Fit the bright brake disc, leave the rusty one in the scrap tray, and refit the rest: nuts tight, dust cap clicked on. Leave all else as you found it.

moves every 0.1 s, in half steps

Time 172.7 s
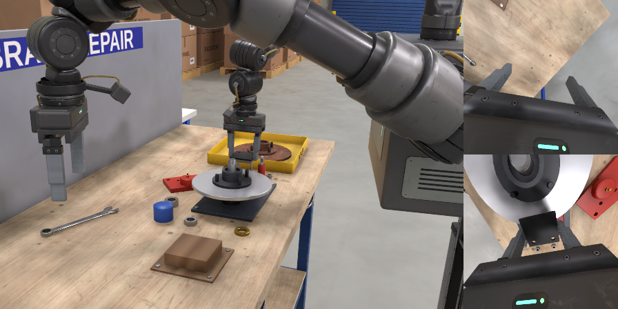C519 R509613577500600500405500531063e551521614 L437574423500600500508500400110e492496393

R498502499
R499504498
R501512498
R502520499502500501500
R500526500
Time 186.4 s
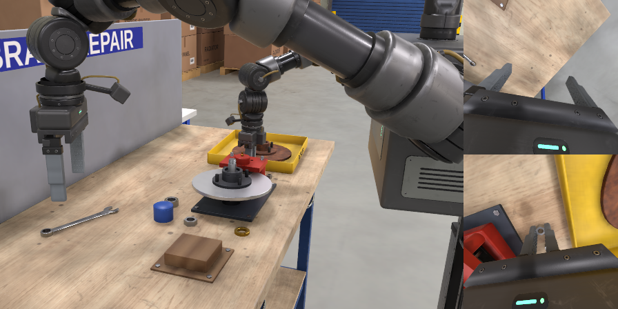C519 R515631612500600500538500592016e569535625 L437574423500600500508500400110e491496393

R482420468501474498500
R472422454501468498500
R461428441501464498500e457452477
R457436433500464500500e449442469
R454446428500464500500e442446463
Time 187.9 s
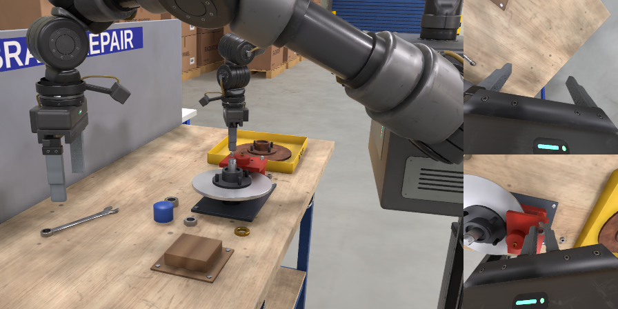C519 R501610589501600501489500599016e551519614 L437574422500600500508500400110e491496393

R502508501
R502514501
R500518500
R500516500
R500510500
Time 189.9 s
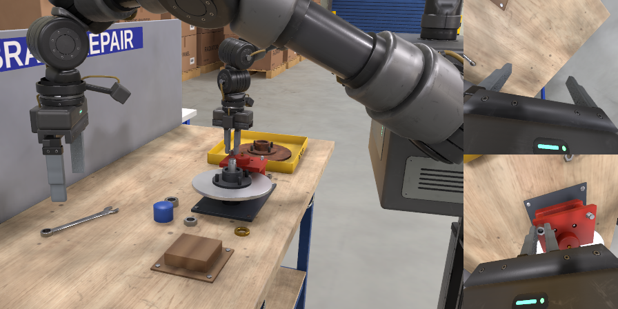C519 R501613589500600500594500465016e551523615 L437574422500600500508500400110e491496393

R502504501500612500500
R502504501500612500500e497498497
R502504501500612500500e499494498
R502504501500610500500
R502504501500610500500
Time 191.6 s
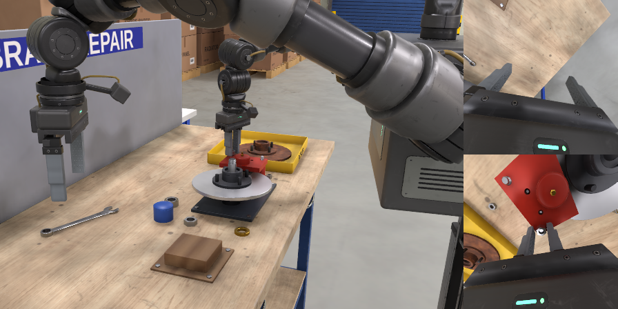C519 R501614589500600500441500419025e552526616 L437574423500600500508500400110e491496393

R500500500501412498500e499488498
R501500498501390498500
R501498498500390500500
R501500498498388499500e501486498
R500500500500388500500
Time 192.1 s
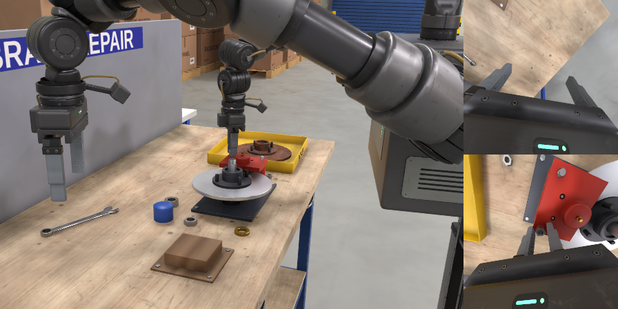C519 R501614589501600500532500405025e551523615 L437574423500600500508500400110e491496393

R499500502500388500500
R500500500500388500500
R500500500500390500500e497486495
R500498500500390500500
R500498500500390500500
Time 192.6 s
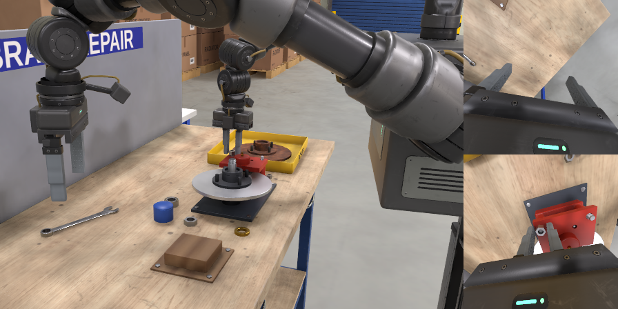C519 R501614589500600500597500475025e551520614 L437574423500600500508500400110e491496393

R502500501501388498500e494486492
R500500500501388498500
R500500500500388500500e500500500
R500500500498390499500
R502500501498388499500
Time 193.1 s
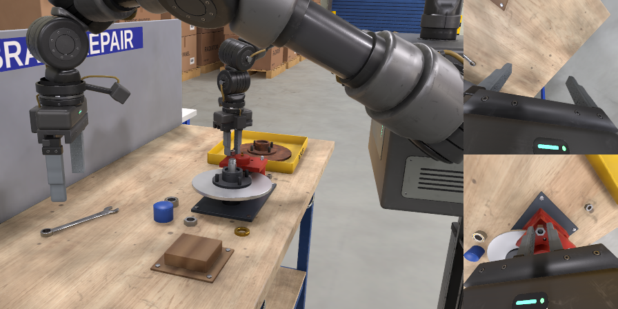C519 R501614589501600500574499567025e550519613 L437574423500600500508500400110e491496393

R500500500500388500500
R500500500500388500500e503504503
R500498500500388500500
R500500500500388500500
R500500500500390500500
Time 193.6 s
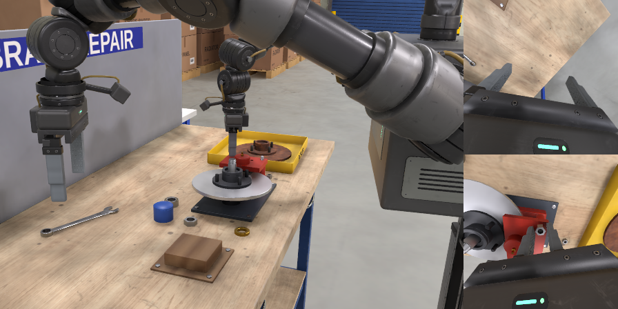C519 R501614589500600501484499599025e550518613 L437574423500600500508500400110e491496393

R500500500498388499500e498504499
R500498500498388499500
R500500500500390500500
R500500500500390500500
R501500498500394500500e501506502
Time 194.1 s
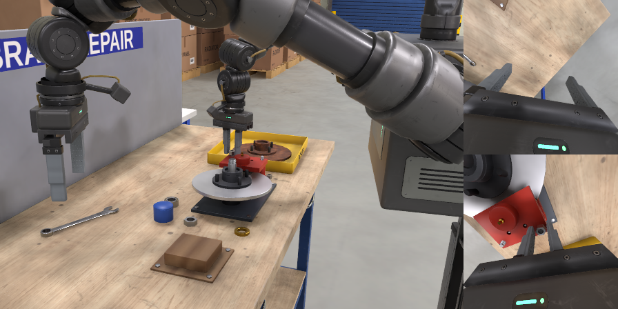C519 R501614589500600501409500541025e550518613 L437574423500600500508500400110e491496393

R500498500500418500500
R500498500500450500500
R500498500498476499500
hold
R500500500500498500500
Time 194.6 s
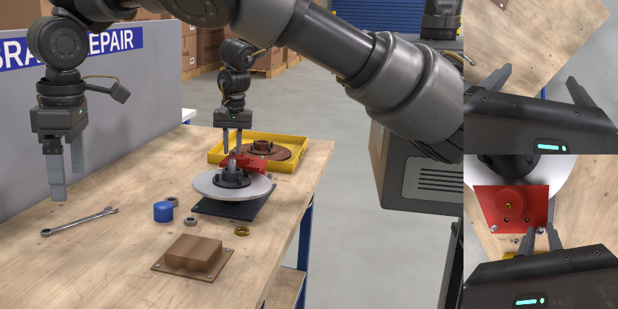C519 R501614589500600500400500509025e551518613 L437574423500600500508500400110e491496393

R500500500500500500475
hold
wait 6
R501500498
hold
hold
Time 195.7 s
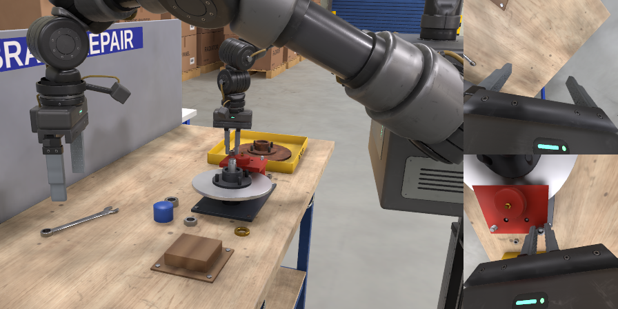C519 R501614589500600500400500509016e551518613 L437574423500600500508500400110e491496393

R501500498500546500500
R501500498500590500500
R501498498500612500500
R501498498500614500500
R501498498500614500500
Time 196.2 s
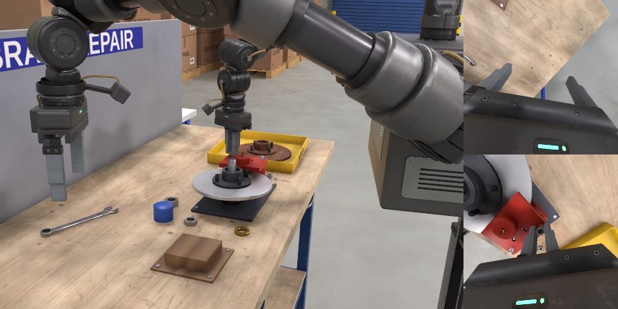C519 R501614589500600500438500578016e551522615 L437574423500600500508500400110e491496393

R501498498500614500500e501508502
R501498498500616500500
R501498498500616500500
R501498498500616500500e501504502
R501498498500614500500e499490498
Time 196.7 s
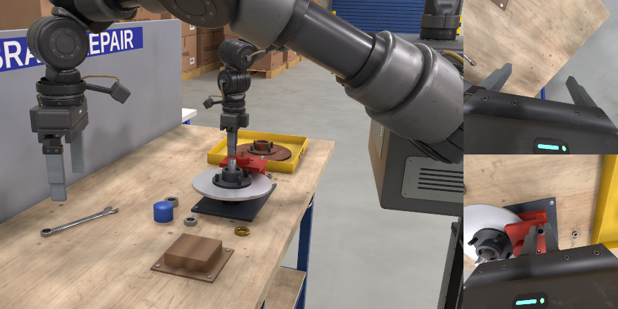C519 R501614589500600500535500594016e551524615 L437574423500600500508500400110e491496393

R501498498500614500500
R501498498500614500500
R501498498500614500500e501508502
R501498498500616500500e499490498
R502498499500616500500
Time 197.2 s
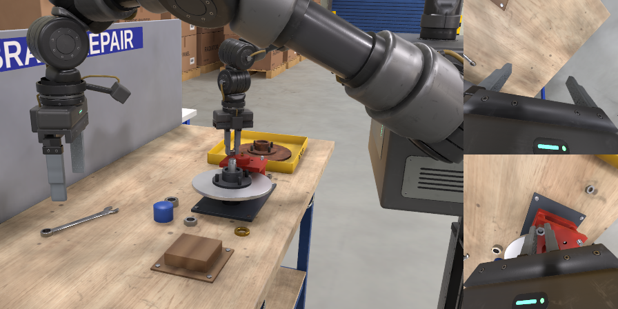C519 R501614589500600500598500520016e551524615 L437574423500600500508500400110e491496393

R502498499500616500500e502498501
R502498499500616500500
R502498499500614500500e499492498
R502498499500614500500
R502498499500616500500e497498497
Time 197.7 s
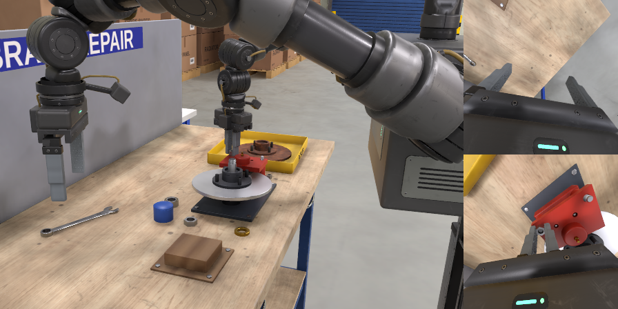C519 R501614589500600500568500427016e551523615 L437574423500600500508500400110e491496393

R502498499500616500500
R502498499500614500500e502496501
R502498499500614500500e499492498
R502496499500614500500
R502496499500614500500
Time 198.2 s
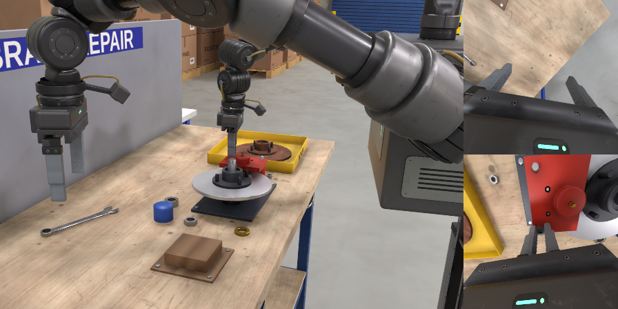C519 R501614589500600500474500404016e551523615 L437574423500600500508500400110e491496393

R502496499500608500510e501508502
R502496499500570500509
R502496499500528500500
R501498498500506500500
hold
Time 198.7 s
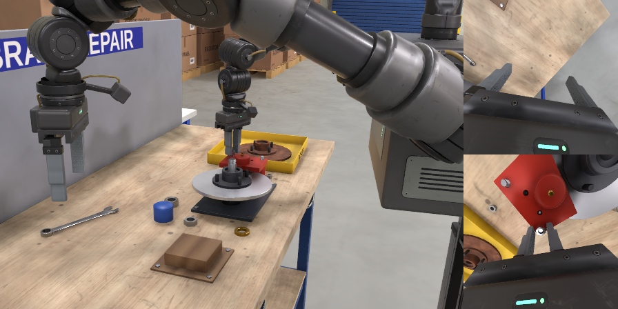C519 R501613589500600500437500423025e551524615 L437574422500600500508500400110e491496393

hold
hold
hold
R502500501500456500500
R502500501500412500500
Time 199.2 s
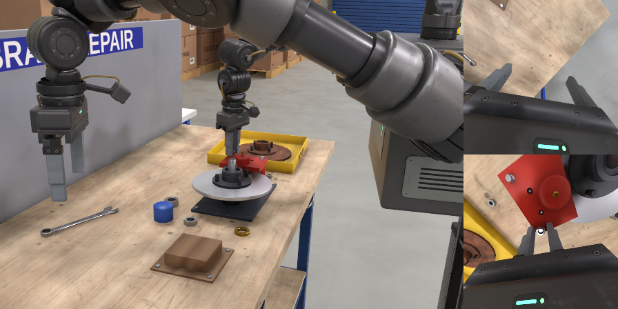C519 R501614589500600500453500412025e551524615 L437574423500600500508500400110e491496393

R500500500500390500500e501488498
R500500500500388500500
R500498500500390500500
R501498498500390500500e497486495
R500498500500390500500
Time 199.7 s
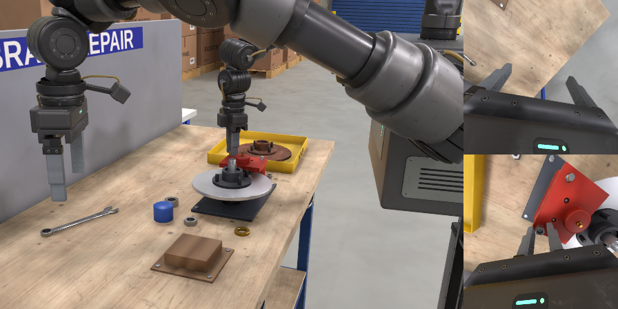C519 R501614589500600500547500412025e551522615 L437574423500600500508500400110e491496393

R500500500500388500500
R500500500500388500500e497488495
R500500500500388500500
R500498500500390500500
R500500500500388500500
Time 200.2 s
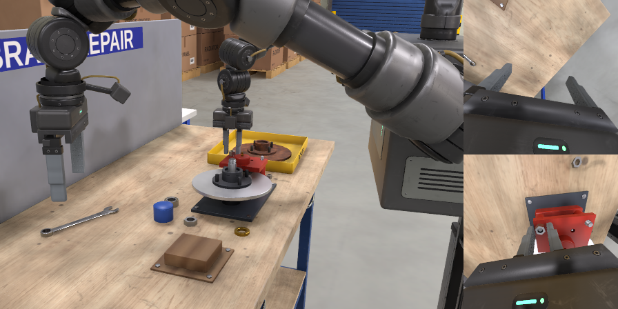C519 R501613589500600500600500491025e551519614 L437574423500600500508500400110e491496393

R500500500500388500500
R500500500500388500500
R500500500500390500500
R500500500500390500500e503510505
R500498500500390500500
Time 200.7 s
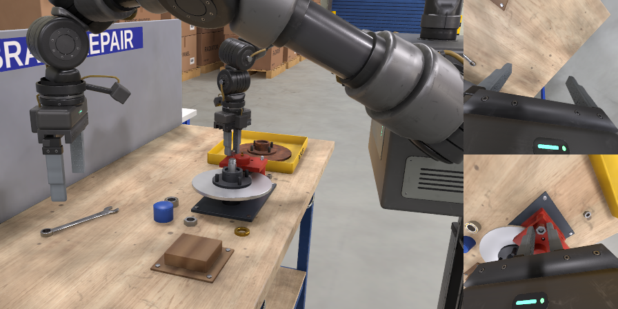C519 R501614589500600500570500572025e550518613 L437574423500600500508500400110e491496393

R502500501500388500500
R502500501500388500500
R500500500500390500500e503504503
R500498500499390502500
R500500500500388500500
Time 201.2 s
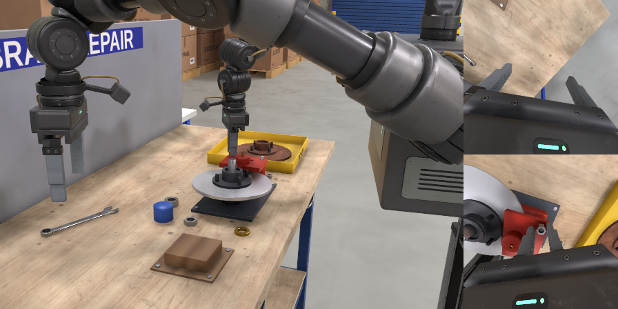C519 R501613589500600500469500595025e551519614 L437574422500600500508500400110e491496393

R500500500500388500500
R500500500500390500500e501504502
R500498500500388500500
R500500500500394500500
R500502500500420500500
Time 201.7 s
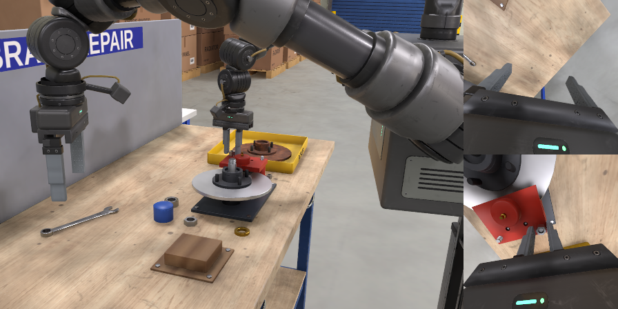C519 R501614589500600500405500530025e551518614 L437574423500600500508500400110e491496393

R501502498500450500500
R501500498500476500500
hold
hold
R500500500500500500475
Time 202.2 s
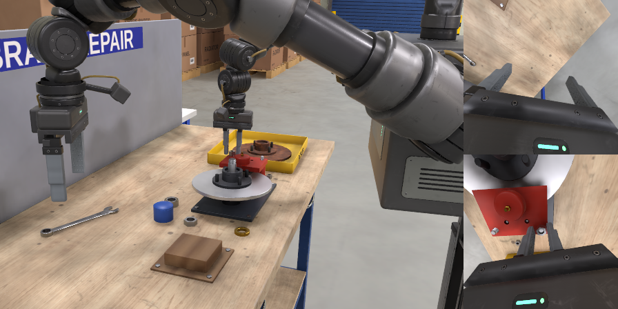C519 R501614589500600500401500514025e550518613 L437574423500600500508500400110e491496393

hold
hold
R502500501
hold
hold
R502500501500546500500
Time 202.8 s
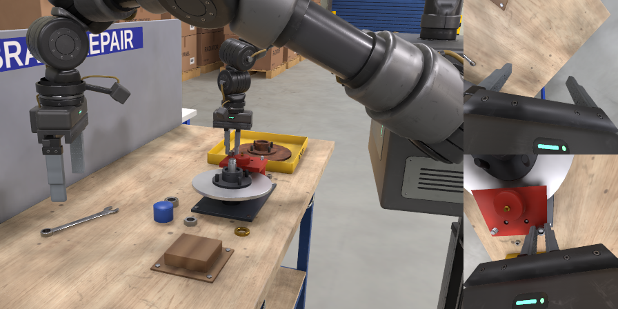C519 R501614589500600500401500514016e550518613 L437574422500600500508500400110e491496393

R502500501500590500500
R502500501500612500500
R502500501500612500500e501508502
R502500501500614500500
R502500499500614500500
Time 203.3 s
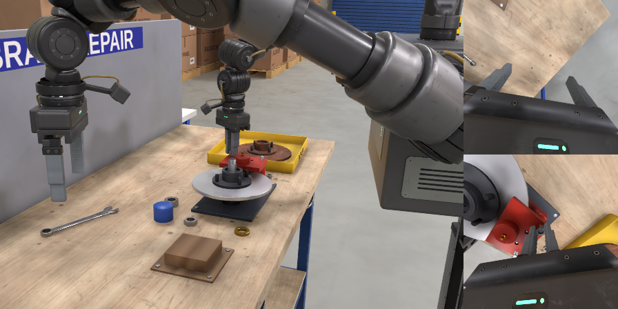C519 R500614589500600500450500586016e551521614 L437574423500600500508500400110e491496393

R504500499500614500500
R504500499500614500500
R504500499500614500500e501508502
R504500499500614500500
R503500497500614500500e500498500
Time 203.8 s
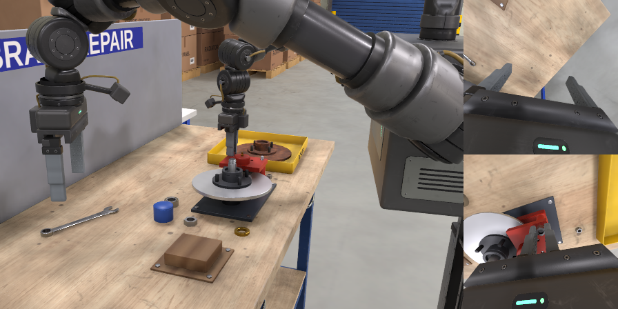C519 R500614589500600500547500588016e551524615 L437574423500600500508500400110e491496393

R503500497500612500500e499492498
R503500497500614500500
R503498497500614500500
R503498497500612500500e503504503
R503498497500612500500e499490498
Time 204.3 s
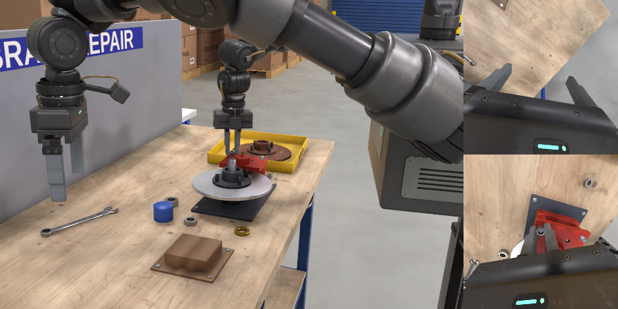C519 R501614589500600500600500508016e552524615 L437574423500600500507500400110e491496393

R503498497500614500500
R501498496500614500500e500502500
R501498496500614500500
R501498496500614500500e499492498
R501498498500614500500
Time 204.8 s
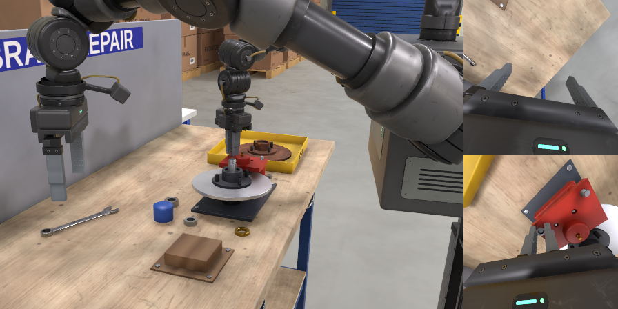C519 R501614589500600500559500419016e552524615 L437574423500600500508500400110e492496393

R501498498500612500500e500498500
R501498498500614500500
R501498498500614500500
R501498498500612500500e501508502
R500498500500606500510e497498497
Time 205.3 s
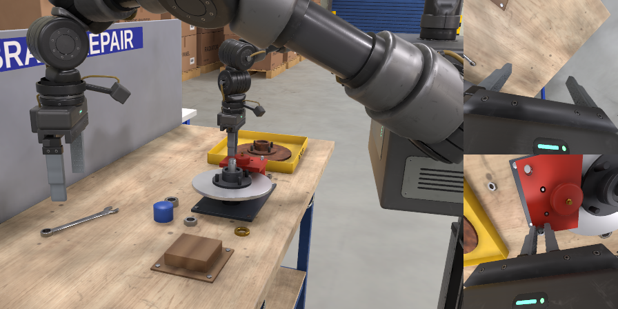C519 R501614589500600500463500407016e552525616 L437574423500600500508500400110e491496393

R500498500500570500509
hold
hold
hold
hold
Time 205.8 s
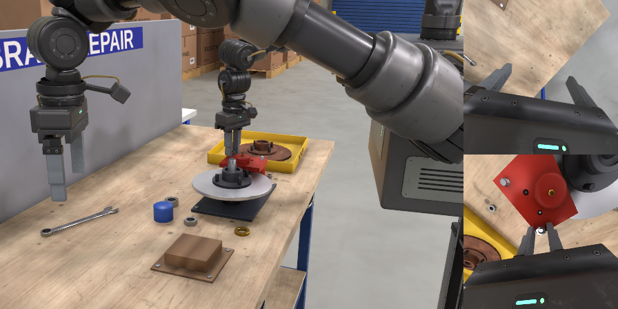C519 R501614589500600500437500422025e552525616 L437574423500600500508500400110e491496393

hold
R501500498500454500500
R501500498500408500500e495488494
R500500500500386500500
R500498500500386500500
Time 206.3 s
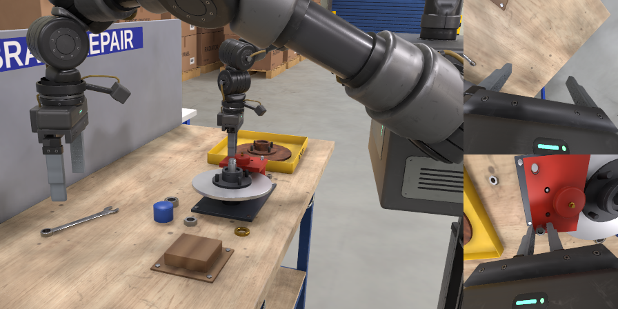C519 R501614589500600500494500400025e551523615 L437574423500600500508500400110e491496393

R500498500500386500500
R500500500500384500500e497486495
R500500500500384500500
R500500500500384500500
R500500500500384500500e497486495
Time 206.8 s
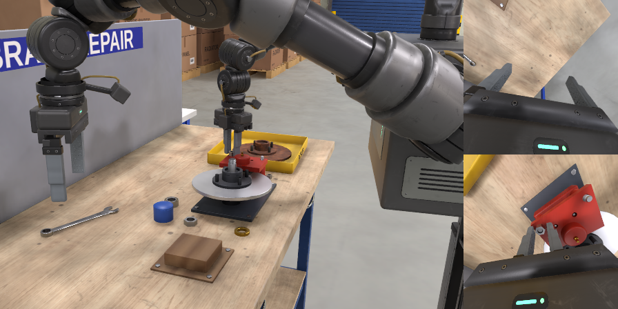C519 R501614589500600500582500443025e551521614 L437574423500600500508500400110e491496393

R502500501500382500500
R500498500500384500500
R500500500500384500500e500500500
R500500500500384500500
R502500501500384500500
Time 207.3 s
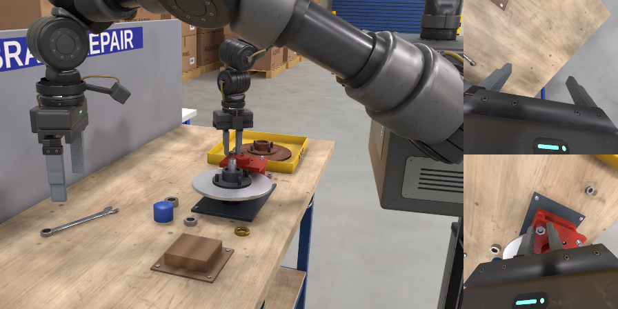C519 R501614589501600500591499541025e550519613 L437574423500600500508500400110e491496393

R500498500499384502500
R500498500499384502500e503506503
R500500500500384500500
R500500500500384500500
R500500500500384500500
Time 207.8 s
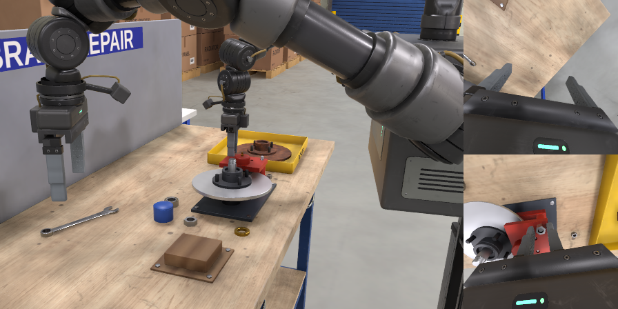C519 R501614589500600500512500599025e551519613 L437574423500600500508500400110e492496393

R500500500500388500500e501506502
R500500500500416500500
R500502500500448500500
R500502500500476500500
hold
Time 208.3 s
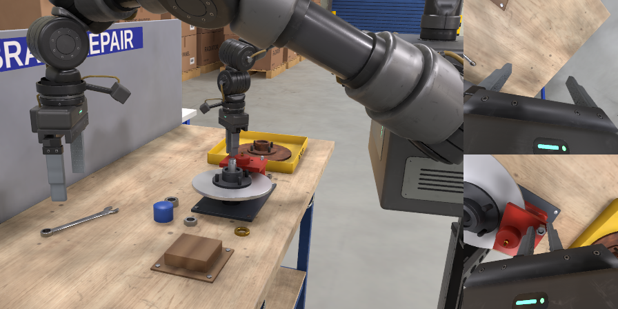C519 R501614589500600500459500591025e550519613 L437574423500600500508500400110e492496393

hold
R502498501500500500475
R502500501
hold
hold
R501500498
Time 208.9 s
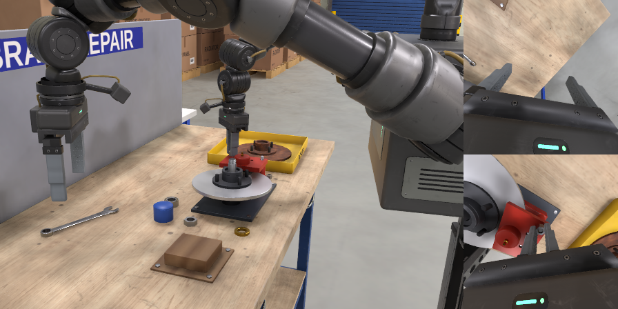C519 R501614589500600500458500591016e551519614 L437574423500600500508500400110e492496393

hold
hold
R501500498500544500500
R501500498500586500500
R501500498500608500500
R501500498500608500500e499508502
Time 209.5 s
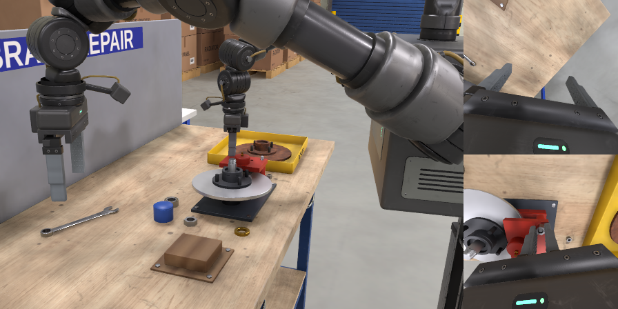C519 R501614589500600500515500599016e551521614 L437574423500600500508500400110e492496393

R501500498500610500500
R501500498500610500500
R501500498500610500500
R500500500500608500500e501508502
R500500500500608500500
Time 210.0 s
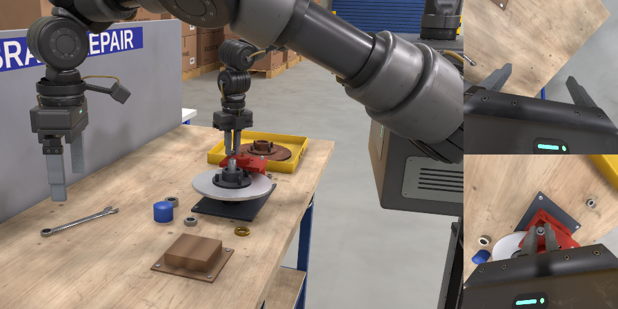C519 R501614589500600500590500544016e551524615 L437574423500600500508500400110e491496393

R500500500500608500500e500502500
R500500500500608500500e499492498
R502500501500608500500
R502500501500608500500
R502500499500608500500e500504500
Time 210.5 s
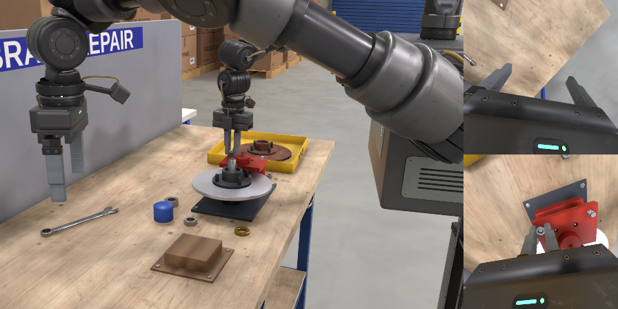C519 R501614589500600500587500451016e551524615 L437574423500600500508500400110e491496393

R502500499500608500500e495490494
R502500499500608500500
R502500499500608500500e500500500
R502498499500610500500
R502498499500610500500
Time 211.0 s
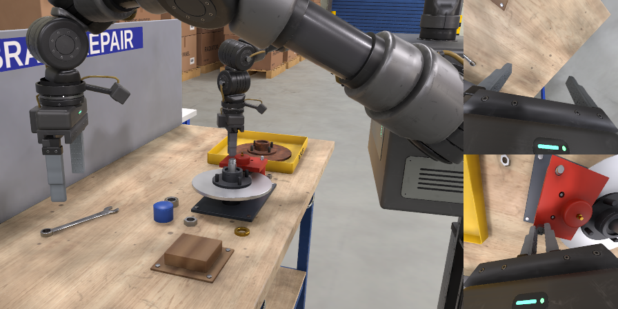C519 R500614589500600500509500400016e551524615 L437575423500600500508500400110e491496393

R502498499500608500500e502494501
R502498499500608500500
R502498499500602500510e502494501
R502498499500568500509
hold
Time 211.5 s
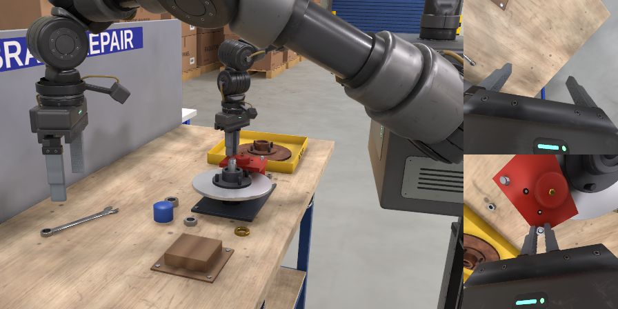C519 R501614589500600500437500422023e551524615 L437574423500600500508500400110e491496393

hold
hold
hold
hold
hold
hold
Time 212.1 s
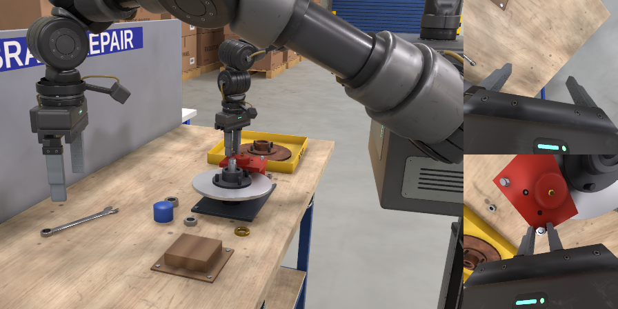C519 R501614589500600500437500422025e551524615 L437574423500600500508500400110e491496393

R501500498500454500500
R500500500500410500500
R500500500500388500500e501488498
R500500500500384500500
R501500498500384500500
